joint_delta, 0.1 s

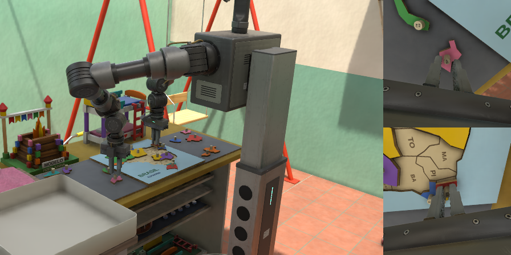R joints 77 -1 -116 77 -62 -7 -109, 487 -28 49, 0 0 -100, 99 12 0, 11. L joints 75 54 -120 118 -55 -26 77, 349 356 51, 0 -1 -100, -94 -34 0, 21. Torso joints 814. Base. Camera -889 1477 798, 58 -75 -31, -78 -63 7

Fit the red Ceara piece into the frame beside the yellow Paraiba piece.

R498498496494504502488489 L482495501481517496483500 B500500500
